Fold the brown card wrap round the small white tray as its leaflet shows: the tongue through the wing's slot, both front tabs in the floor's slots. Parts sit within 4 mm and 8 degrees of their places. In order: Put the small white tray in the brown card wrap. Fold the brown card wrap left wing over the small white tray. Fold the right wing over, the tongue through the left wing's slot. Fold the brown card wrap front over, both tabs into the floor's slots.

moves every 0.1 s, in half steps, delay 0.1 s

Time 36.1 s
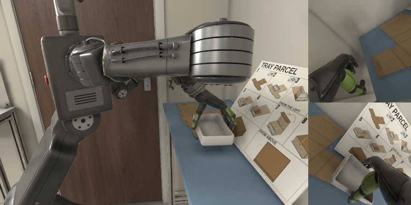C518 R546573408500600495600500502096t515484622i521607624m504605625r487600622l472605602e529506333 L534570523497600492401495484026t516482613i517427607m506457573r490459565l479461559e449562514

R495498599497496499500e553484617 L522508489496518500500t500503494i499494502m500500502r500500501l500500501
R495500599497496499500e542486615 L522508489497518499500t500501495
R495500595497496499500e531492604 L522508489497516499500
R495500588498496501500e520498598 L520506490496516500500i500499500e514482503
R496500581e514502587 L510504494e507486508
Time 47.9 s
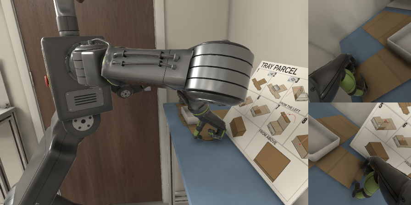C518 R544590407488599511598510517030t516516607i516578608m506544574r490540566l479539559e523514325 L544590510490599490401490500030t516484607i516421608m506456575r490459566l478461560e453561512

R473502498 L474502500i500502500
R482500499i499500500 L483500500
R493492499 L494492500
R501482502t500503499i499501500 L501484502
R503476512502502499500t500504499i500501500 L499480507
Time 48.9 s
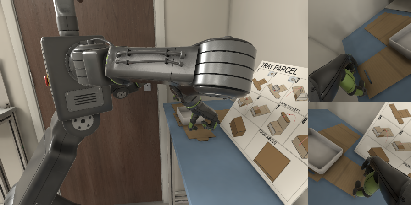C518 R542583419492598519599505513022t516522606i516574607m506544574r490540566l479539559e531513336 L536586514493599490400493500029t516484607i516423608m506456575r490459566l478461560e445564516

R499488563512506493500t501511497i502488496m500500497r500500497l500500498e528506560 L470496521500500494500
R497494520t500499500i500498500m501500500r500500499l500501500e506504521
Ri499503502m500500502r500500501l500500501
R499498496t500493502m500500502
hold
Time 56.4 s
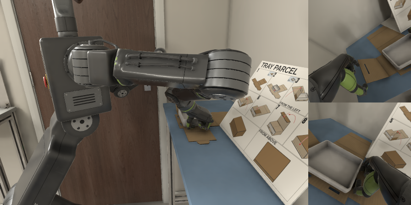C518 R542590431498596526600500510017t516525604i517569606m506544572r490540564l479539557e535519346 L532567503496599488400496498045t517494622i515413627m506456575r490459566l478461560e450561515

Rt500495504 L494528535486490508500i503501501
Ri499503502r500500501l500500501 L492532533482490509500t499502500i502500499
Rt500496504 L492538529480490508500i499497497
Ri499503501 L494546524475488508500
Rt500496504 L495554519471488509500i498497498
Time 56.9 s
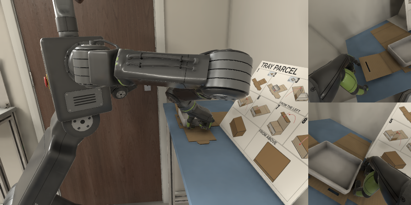C518 R543590431498596526600499510020t516522605i517571607m506544574r490540566l479539560e535518346 L531577510491595470401487489047t515496623i516412625m506456575r490459566l478461560e446564516

Ri500504501 L494546513475492508500
Rt501496505 L499520507488496503500
Rt501496505 L499504503
Ri499502502 L500498500500500500500
hold
hold
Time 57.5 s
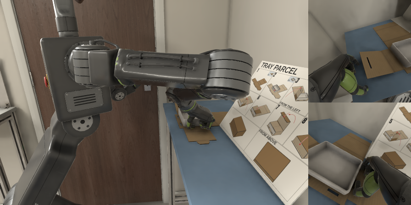C518 R543590431498596526600500510022t516522606i517574608m506544574r490540566l479539560e535518345 L530583512489591459402482487048t515496623i515411624m506456575r490459566l478461560e445565515

Rt501496505i499501501
hold
Ri500500501 L500500500
hold
Rt502495504
hold
Rt502496504
Ri499500500 L500500496497500499500
L506502467487502499500
L512504439474506500500
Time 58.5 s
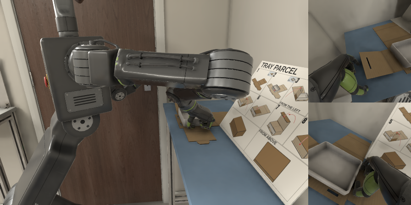C518 R543590431498596526600499510022t516521607i516573608m506544574r490540566l479539560e535518345 L531583508489589455402482489048t515496623i515411624m506456575r490459566l478461560e445566514

Rt502496503i500500499 L511506431467508498500
L504506436465508494500e497516477
L500506442470510490500e487514490
Rt501497503 L499504449480514489500t499499501e487508499
L499500460493516488500e491502506
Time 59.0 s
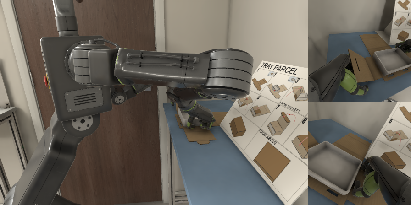C518 R543590431498596526600500510023t517521606i517573607m506544574r490540566l479539560e535518345 L532584491488575435401487503048t515496623i515411624m506456575r490459566l478461560e445570509

L499492470505516485500e496498506
L499486481513518480500e499500503
L498484486516520476500t501500500
Rt501498504 L498484484516520470500
Ri500499501 L499486481516522465500
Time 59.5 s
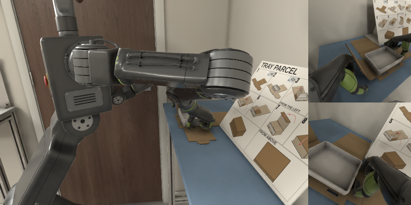C518 R543590431498596526600500510022t517521606i517573607m506544574r490540566l479539560e535518345 L533581486494583444402506519047t515496624i514411624m506456575r490459566l478461560e444570510

L499486481514522466500
L499486481514522471500i502499500
Rt501498503 L503478481514520475500
L507466480513518480500
L507464474511516485500
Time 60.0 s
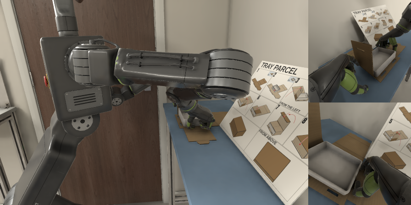C518 R543590431498596526600500510022t517521606i517572608m506544574r490540566l479539560e535518345 L534576481507590456412526539047t515496624i515412624m506456575r490459566l478461560e443571509

L506470465509514485500
L508486460506514489500i501498500
Rt501499503 L509504458503514492500e509498494
L506520467501512493500i500498500e501498504
L504530479500512494500e496502501
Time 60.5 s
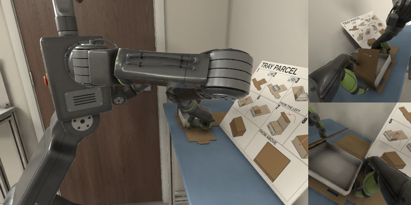C518 R543590431498596526600499510022t517521606i517572608m506544574r490540566l479539560e535518345 L536574471511591460420532551048t515496624i516410624m506456575r490459566l478461560e446569508

L502532488498510494500
L501532491499508496500i499500500
Ri500500501 L500528496
L500522500
L501516502i500501500
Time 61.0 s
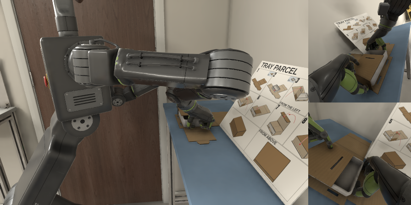C518 R543590431498596526600499510022t517521606i517572608m506544574r490540566l479539560e535518345 L537581469512590458425536556048t515496624i515409624m506456575r490459566l478461560e445571507

L501518502e496498506
Le497498508
Rt500499503i499500500 L501516502i499503501
Li498505501
hold
R498516501t500498503 Li498506501
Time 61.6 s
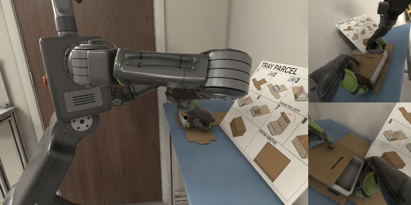C518 R543590431498596526600499509021t517522606i516573608m506544574r490540566l479539560e535518346 L537581469513590457426537555049t515496624i516408624m506456575r490459566l478461560e444571508

R499498498500504500500i500499500 Li498507501
R499480492498508501500e500488500 Lt499500500
R496472474495520504500t500497501e500478494
R489472451490532508500t500500499 Li498507500
R483480436487542512500t500501498 Li498507500
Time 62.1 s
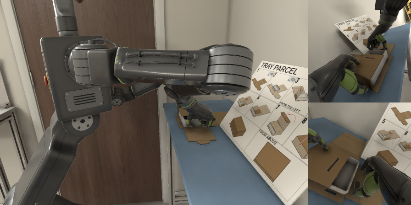C518 R542585425498597523600503495023t517520608i517572608m506544574r490540566l479539560e535515344 L537581469513589457426538556048t514496624i516409624m506456575r490459566l478461560e444571508

R479488433484548515500 Li498508500
R481494441486550512500
R484500455487548510500e507496519
R485506463486548508500 Li498509501
R487506462485550506500
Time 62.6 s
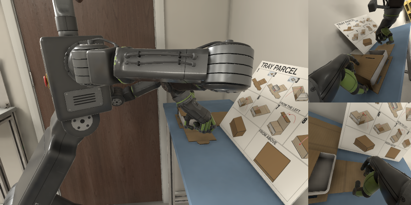C518 R537584410496599512587509451022t517521607i517572608m506544574r490540566l479539560e536515346 L537581469513589457426538555048t514496624i515409624m506456575r490459566l478461560e444571508

R489510461487546505500
R490512465489540504500 Li498509500
R491512473493530503500
R493512481494520502500 Li498510500
R496514491
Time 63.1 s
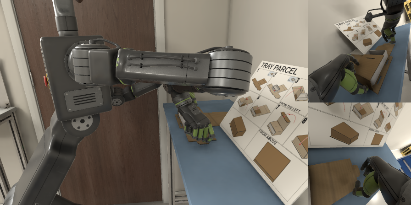C518 R534588401496600505566506425022t517521607i517572608m506544574r490540566l479539560e536518348 L537581468513589457426538556048t514496624i515410624m506456575r490459566l478461560e445571508

R499516498
R501518502500500500500
R499516503 Li498510500
R498512501
hold
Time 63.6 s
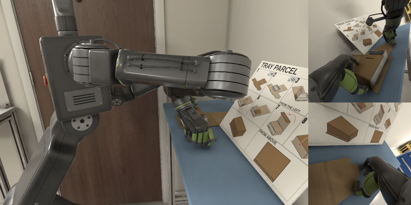C518 R534590400497600505565506424022t517521605i517572606m506544574r490540566l479539560e536520348 L537581468513589457426538556048t514496624i515410624m506456575r490459566l478461560e445571508

Li499511500
Ri500501502
R500510500501498502500
R501508504499488503500t500500502e501496502 Lt501500500
R504508505499476503500i500501503e499492498 Li499512501
R504508505498472501500
R504508505497476499500t500499502i499501503
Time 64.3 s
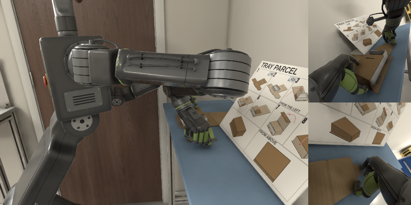C518 R535590401495600504573506432021t516522606i517572607m506544574r490540566l479539560e536518347 L537581468513589457426538556048t514496624i515410624m506456575r490459566l478461560e445571508

R502506506495482493500
R502506506491488489500 Li500513500
R503506507488488487500i500501501 Lt499500500
R503504507490484485500
R503504507489476483500 L499518503t500500499
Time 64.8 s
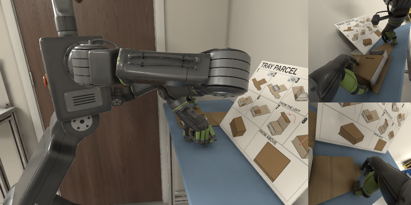C518 R535589401504600497582495442023t516522606i516575610m506544574r490540566l479539560e537519352 L537581468514589457426538555048t514496624i515410624m506456575r490459566l478461560e445571508

R503504507489472483500i501496498 Lt501500500
R504504511491466484500e506494519
R505506513494460485500i502493496 Lt501500500
R502506516495452487500i502491496 Lt499499500
R502506521496448489500t497497503i502490496 Li501511500
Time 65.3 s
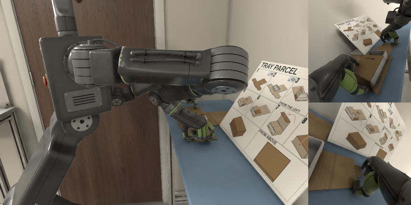C518 R537588402521597493593478471024t518523606i516579608m506544574r490540566l479539560e538517353 L537580469514589458426538555048t514497623i513412624m506456575r490459566l478461560e445571508

R501508523500444494500i502489497e488498464
R500510526501444502500i502488498e478504434
R498516522499448513500t500500499e466508421 Lt502497500i503509501
R496522510494458524500t501501498i501490502e462506422 Li503509501
R494522500492470529500e466504438
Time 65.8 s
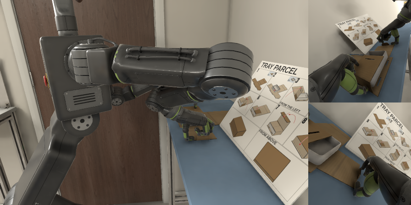C518 R538588407521598503597479511021t516521608i518570603m506544574r490540566l479539560e532516337 L537581470514589457425538555048t513497623i514412624m506456575r490459566l478461560e444571508

R499514498495482526500i500498503e475502458 Li502509501
R501512497496492521500i499501502
R500510496498496516500t500497501i499503502 Lt501498499
R499508496499498509500t499496501i499505502
R498506494t500496501i499506503
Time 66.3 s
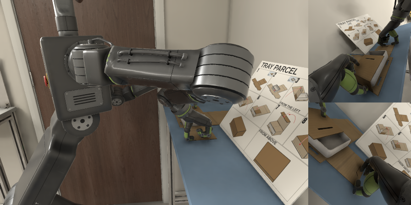C518 R536590407501600501597498522018t517522606i518566606m506544574r490540566l479539560e528515331 L537581470514589457425538554046t513495623i515412624m506456575r490459566l478461560e444571508

R493494494499500498500t500497501i499507503 Li502508501
R491482493500502496500t500498501i499508503 Lt500499500
R496470495501502493500t500501500i499506502
R509466494500502496500t499497500i498509501
R527470482497506510500i498508500 Lt499500500
